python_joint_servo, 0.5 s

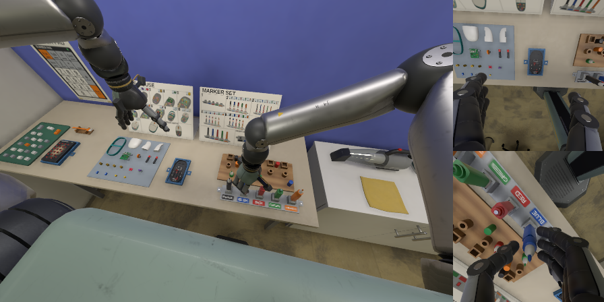R joints 105 7 -120 115 -59 2 50, 395 -12 123, 1 -1 -100, -82 58 -1, 29, tips 0 -24 145, 23 22 146, 0 22 147, -23 22 146. L joints 147 60 -138 116 -83 24 -133, 447 378 329, 0 0 -100, 0 -100 0, 126, tips 0 76 145, 23 -74 147, 0 -74 147, -23 -74 147. Torso joints 812. Base. Camera 126 18 709, 57 12 -81, 21 -98 0
right.servo_j([1.830, 0.125, -2.101, 2.006, -1.027, 0.027, 0.866])
right.gripper.move(0.029)
right.move_thumb(0.000, -0.024, 0.145)
right.move_index(0.023, 0.022, 0.146)
right.move_middle(0.000, 0.022, 0.147)
right.move_ring(-0.023, 0.022, 0.146)
left.servo_j([2.558, 1.043, -2.408, 2.027, -1.440, 0.415, -2.329])
left.gripper.move(0.126)
left.move_thumb(0.000, 0.076, 0.145)
left.move_index(0.023, -0.074, 0.147)
left.move_middle(0.000, -0.074, 0.147)
left.move_ring(-0.023, -0.074, 0.147)
torso.move(0.812)
base.move(0.000, 0.000, 0.000)

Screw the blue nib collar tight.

right.servo_j([1.930, 0.059, -2.211, 2.017, -0.881, 0.075, -0.157])
right.move_index(0.023, 0.021, 0.146)
right.move_middle(0.000, 0.023, 0.147)
right.move_ring(-0.023, 0.021, 0.146)
